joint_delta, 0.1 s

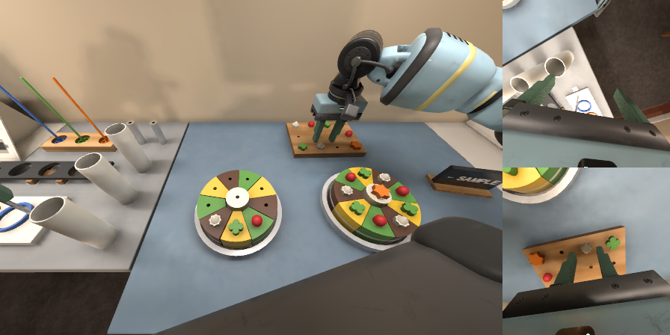R joints 126 58 -86 101 -87 96 -123, 523 -332 61, 0 0 -100, 24 97 0, 38. L joints 150 67 -85 123 117 -109 96, 380 309 194, -1 0 -100, -58 81 0, 110. Torso joints 323. Base. Head -16 50. Camera 215 -21 379, 62 -18 -77, -28 -96 0

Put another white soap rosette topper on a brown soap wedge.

R484503496504489484500500
